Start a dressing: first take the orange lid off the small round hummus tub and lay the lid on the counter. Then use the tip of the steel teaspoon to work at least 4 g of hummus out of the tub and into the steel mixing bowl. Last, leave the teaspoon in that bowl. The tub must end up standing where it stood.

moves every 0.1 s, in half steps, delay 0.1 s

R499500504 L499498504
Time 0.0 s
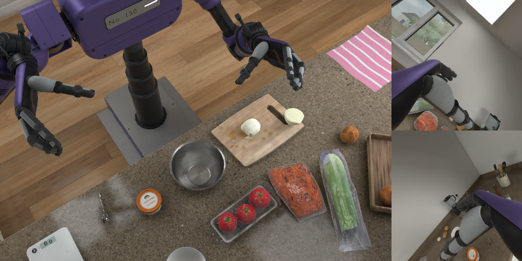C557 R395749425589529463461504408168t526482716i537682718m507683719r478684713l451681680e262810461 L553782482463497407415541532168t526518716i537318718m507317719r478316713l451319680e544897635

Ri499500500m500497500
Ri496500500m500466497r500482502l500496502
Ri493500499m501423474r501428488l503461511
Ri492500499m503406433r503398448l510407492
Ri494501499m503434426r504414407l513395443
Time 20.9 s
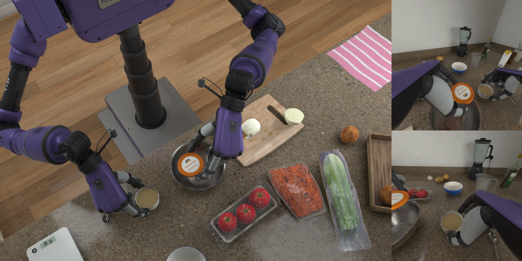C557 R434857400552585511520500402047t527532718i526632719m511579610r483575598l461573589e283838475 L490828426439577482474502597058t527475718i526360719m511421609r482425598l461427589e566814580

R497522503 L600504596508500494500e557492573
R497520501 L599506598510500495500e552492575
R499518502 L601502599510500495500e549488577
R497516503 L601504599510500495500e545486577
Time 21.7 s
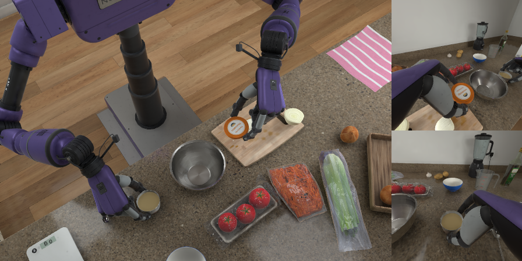C557 R434865400552585510519500402048t527532718i526633719m511579610r483575598l461573589e282841478 L535830467448583479465502594058t527475718i526360719m511421609r482425598l461427589e593812624

Rt500497500i500502500 L601504599508498494500
Rt500497500i500502500 L601504599508498494500e521470579
Rt500496500i500504500m500499502r500499502l500499502 L601504599508496494500e516468580
Rt500487500i500513500m500499509r500500506l501497506 L601502599508496494500e513468579
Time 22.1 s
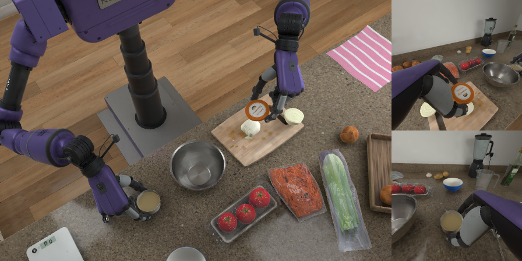C557 R434865400552585510519500402053t526528718i526636719m511579610r483575598l461573589e282841478 L557831488453586479461501592058t527475718i526360719m511421609r482425598l461427589e600806649

Rt500483500i500518500m500499510r500498506l501498505 L601502599508496494500
Ri500513500m500500511r500497511l502497509 L601502599506496494500
Rm500499510r500497509l501499506 L599504598506494496500
Rm500499509r500498508l500500505 L595506593506494496500
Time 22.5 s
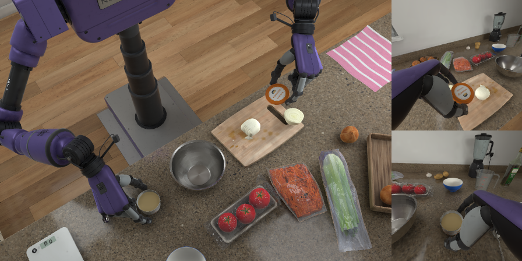C557 R434865400552585510519500402077t526511718i526653719m511577622r483571608l462569598e282841478 L579832508458588479457501590058t527475718i526360719m511421609r482425598l461427589e602798674

Rl500500503 L584512580508496496500
Rr500500503l500500503 L572520568508496496500
L562534558
Rm500500501l501499502 L556546551503498497500e496500511
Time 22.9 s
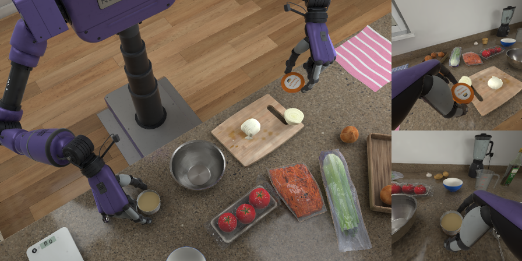C557 R434865400552585510519500402078t526510718i526653719m511576629r483570614l462569602e282841478 L595835523461590479454501589058t527475718i526360719m511421609r482425598l461427589e600789692

L549562541e497508503
Rl501499501 L539570528
L529572521503498499500
L522564516
